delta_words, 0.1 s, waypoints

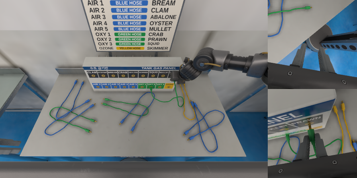R 260 599 500, -4 89 46, 100 5 0, 14. L -491 555 99, 54 84 9, 59 -30 -75, 30. Base. Head 0 54. Camera 791, 0 81 58, 100 0 0

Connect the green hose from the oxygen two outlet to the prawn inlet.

R away 14 tipaway 0 close 14 L right 0 tipaway 0 B500500500 E495504
